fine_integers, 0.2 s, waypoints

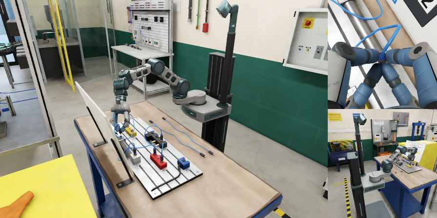R 765 219 105, 29 55 -78, 39 -81 -43, 9, tips 0 -19 156, 18 0 156, 0 9 151, -9 0 151. Base. Camera 1053 1200 706, -45 -78 -43, -87 50 -1
76541,21950,10527,-25163,-4081,-5411,939,0,-1906,15593,1833,0,15565,0,933,15101,-929,0,15103,0,0,0

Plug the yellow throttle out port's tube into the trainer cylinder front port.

76551,21956,9914,-25162,-4070,-5439,0,100,-673,15010,-764,400,13962,0,-205,14353,209,0,14355,0,0,0
